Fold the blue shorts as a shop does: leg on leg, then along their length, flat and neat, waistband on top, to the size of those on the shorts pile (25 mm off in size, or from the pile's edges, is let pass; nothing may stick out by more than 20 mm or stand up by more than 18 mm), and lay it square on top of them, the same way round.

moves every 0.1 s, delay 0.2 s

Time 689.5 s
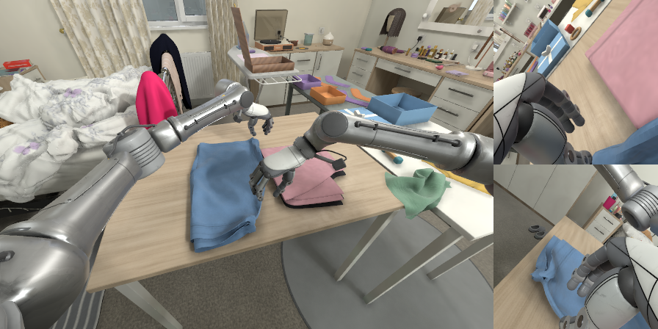C540 R516605342480598495406480474034t514525634i525576635m506576635r488576632e620554305 L514606428503597526404510473032t515474634i525425636m506425635r489424632e434569341

L499498498
hold
R500499499 L500499498
hold
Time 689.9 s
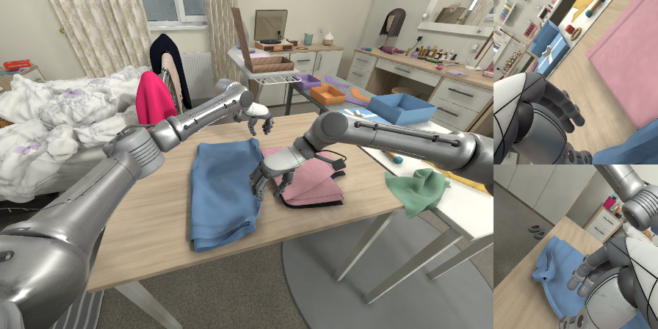C540 R516605342480598495406480474034t514525634i525576635m506576635r488576632e620554305 L514605428503597526404510473032t515474634i525425636m506425635r489424632e434569341

hold
L494499496499500500500t501496500i500504500m500503500r500505500
L488499494497500499500t501495500i500506500m500504500r500506500
L481500491494499498500t501495500i500506500m500504500r500506499e487498499
L476501489492499498500t501496500i500506500m500505500r500505499
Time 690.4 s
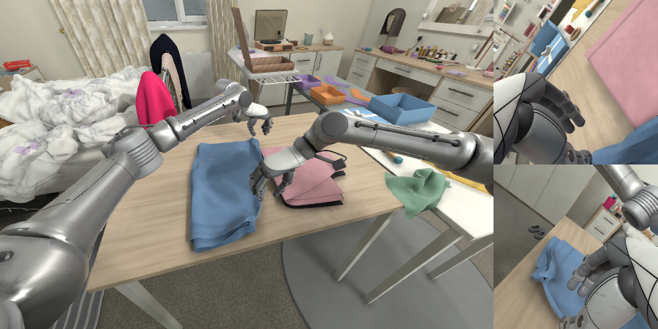C540 R516605342480598495406480474034t514525634i525576635m506576635r488576632e619554305 L512605427503597525404510473029t515472634i525427636m506426635r489427632e433570341

L474504488490499498500t501496500m500504500r500504500
L475508488488499498500m500504500
L481514490489500498500t500494499i500504499m500501500
L486519492491500498500t500499500i500500499m500501500
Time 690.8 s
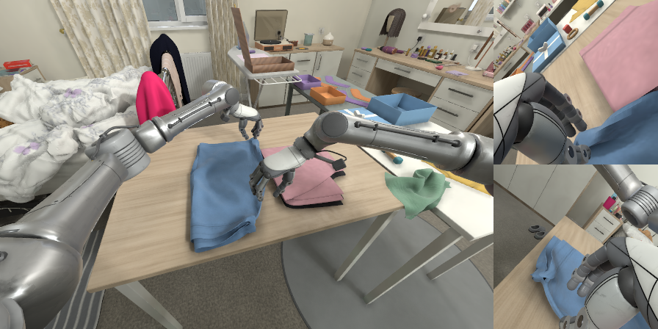C540 R516605342480598495406480474034t514525634i525576635m506576635r488576632e620554305 L503607422506599513405510471017t516466634i525434636m506432635r489433631e425570340

L493519494494500498500i500499500m500501500
L497515496497500499500
L499513497498501500500
L499511499498500500500
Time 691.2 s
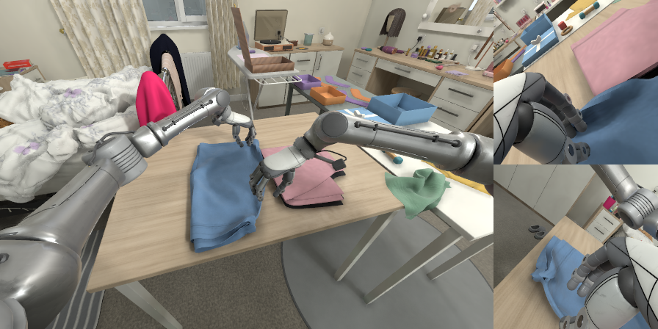C540 R516605342480598495406480474034t514525634i525576635m506576635r488576632e620554305 L498615419509600502405509470014t516464634i525434635m506434635r489434632e423573339

L500509500
L500506499
L500503499500500500500
L500501499
